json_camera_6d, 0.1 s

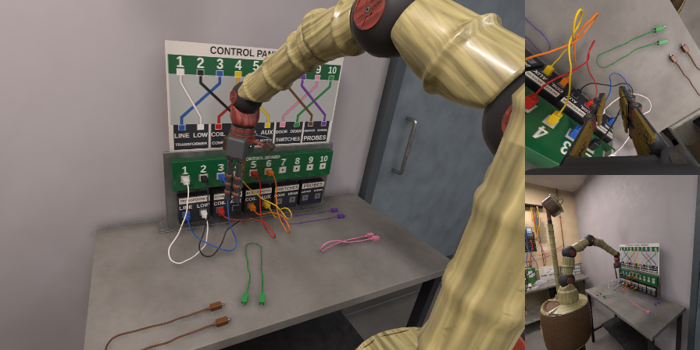R -80 50 881, -15 89 43, -32 37 -87, 28. Base. Camera 612, 8 -91 -40
{"arm": {"position": [-0.080, 0.050, 0.881], "rotation": [0.936, 0.265, -0.232, -0.321, 0.370, -0.872], "gripper": 0.028}, "base": [0.000, 0.000, 0.000]}

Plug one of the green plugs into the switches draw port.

{"arm": {"position": [-0.067, 0.079, 0.860], "rotation": [0.985, 0.168, 0.042, -0.032, 0.413, -0.910], "gripper": 0.024}, "base": [0.000, 0.000, 0.000]}
